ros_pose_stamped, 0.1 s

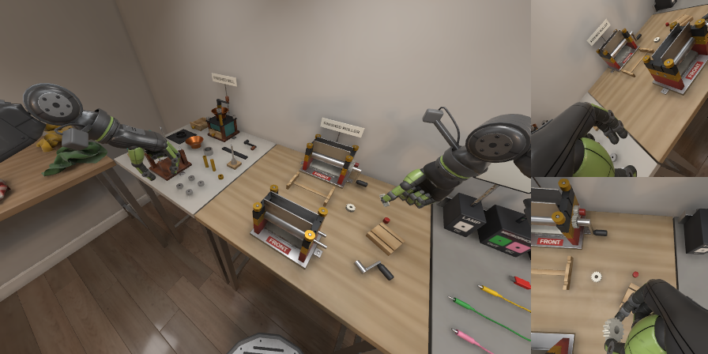R 442 -285 190, -10 65 -75, 51 -62 -60, 13, tips 15 26 124, 15 65 125, 7 45 63, -10 43 56, -22 41 51. L 452 307 232, 0 0 -100, -64 77 0, 36, tips 15 -21 125, 24 -72 125, 6 -73 126, -10 -41 66, -21 -39 60. Base. Camera 106 6 549, 74 6 -67, 8 -100 0
right_pose: {position: {x: 0.4415, y: -0.2846, z: 0.1897}, orientation: {x: -0.898, y: -0.266, z: -0.044, w: 0.347}}
right_gripper: {position: 0.0134}
right_thumb: {thumb_x: 0.0147, thumb_y: 0.0265, thumb_z: 0.1238}
right_index: {index_x: 0.0149, index_y: 0.0653, index_z: 0.1253}
right_middle: {middle_x: 0.0069, middle_y: 0.0445, middle_z: 0.0634}
right_ring: {ring_x: -0.0099, ring_y: 0.0427, ring_z: 0.0562}
right_little: {little_x: -0.0221, little_y: 0.0413, little_z: 0.0513}
left_pose: {position: {x: 0.4516, y: 0.3072, z: 0.2325}, orientation: {x: -0.339, y: 0.941, z: -0.001, w: 0.000}}
left_gripper: {position: 0.0363}
left_thumb: {thumb_x: 0.0153, thumb_y: -0.0209, thumb_z: 0.1247}
left_index: {index_x: 0.0243, index_y: -0.0720, index_z: 0.1253}
left_middle: {middle_x: 0.0065, middle_y: -0.0726, middle_z: 0.1255}
left_ring: {ring_x: -0.0099, ring_y: -0.0407, ring_z: 0.0655}
left_little: {little_x: -0.0215, little_y: -0.0391, little_z: 0.0596}
base: {forward: 0.0000, left: 0.0000, turn_left: 0.000}

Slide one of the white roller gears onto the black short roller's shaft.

right_pose: {position: {x: 0.4159, y: -0.2430, z: 0.2110}, orientation: {x: -0.881, y: -0.221, z: -0.068, w: 0.413}}
right_gripper: {position: 0.0000}
right_thumb: {thumb_x: 0.0155, thumb_y: 0.0367, thumb_z: 0.1216}
right_index: {index_x: 0.0164, index_y: 0.0553, index_z: 0.1228}
right_middle: {middle_x: 0.0069, middle_y: 0.0446, middle_z: 0.0637}
right_ring: {ring_x: -0.0100, ring_y: 0.0429, ring_z: 0.0564}
right_little: {little_x: -0.0219, little_y: 0.0413, little_z: 0.0513}
left_pose: {position: {x: 0.4516, y: 0.3072, z: 0.2321}, orientation: {x: -0.339, y: 0.941, z: -0.001, w: 0.000}}
left_gripper: {position: 0.0367}
left_thumb: {thumb_x: 0.0152, thumb_y: -0.0211, thumb_z: 0.1247}
left_middle: {middle_x: 0.0057, middle_y: -0.0724, middle_z: 0.1256}
left_ring: {ring_x: -0.0099, ring_y: -0.0407, ring_z: 0.0657}
left_little: {little_x: -0.0213, little_y: -0.0391, little_z: 0.0596}
base: {forward: 0.0001, left: 0.0000, turn_left: 0.000}
